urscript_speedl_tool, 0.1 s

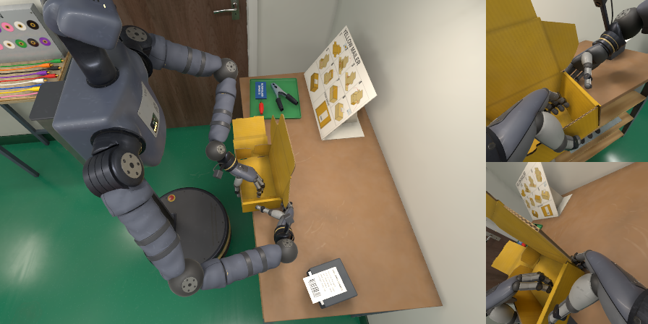R 64 989 411, -60 34 72, 79 36 49, 96, tips 15 -12 123, 21 106 124, 4 108 125, -13 106 122, -28 105 102. L -19 1007 455, 4 92 -39, -100 6 4, 60, tips 16 -10 125, 20 -86 126, 4 -84 125, -12 -84 121, -27 -86 109. Base. Camera 1901, -3 86 51, 100 4 0

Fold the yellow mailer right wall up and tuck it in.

speedl(in_tool([-0.007, -0.015, 0.031, -0.51, -0.17, -0.13]), a=5) # right
rq_move(0) # right
set_thumb([0.000, 0.000, 0.000]) # right
set_index([0.000, 0.000, 0.000]) # right
set_middle([0.000, 0.000, 0.000]) # right
set_ring([0.000, 0.000, 0.000]) # right
set_little([0.000, 0.000, 0.000]) # right
speedl(in_tool([0.000, 0.000, 0.000, 0.00, 0.00, 0.00]), a=5) # left
rq_move(135) # left
set_thumb([0.006, 0.021, 0.003]) # left
set_index([0.000, 0.000, 0.000]) # left
set_middle([0.000, 0.000, 0.000]) # left
set_ring([0.000, 0.000, 0.000]) # left
set_little([0.000, 0.000, 0.000]) # left
set_base([0.000, 0.000, 0.00])
